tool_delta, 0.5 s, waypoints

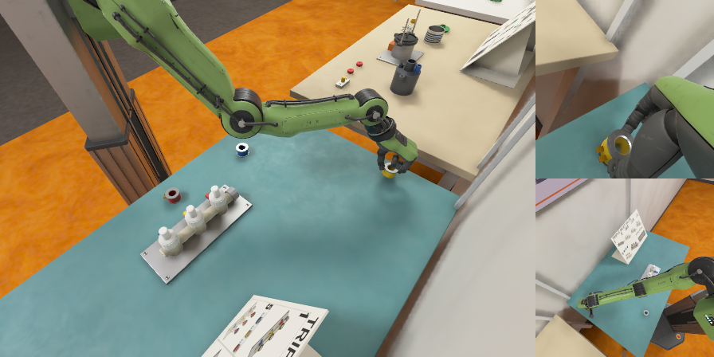R 317 598 515, 0 100 0, 96 0 -28, 18, tips 15 24 124, 15 69 125, 7 44 69, -10 40 61. Base. Camera 641, -3 77 63, 100 4 0

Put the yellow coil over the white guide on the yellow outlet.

R464448430500500519485t501513497i502487497m500500495r500501496 B500500499
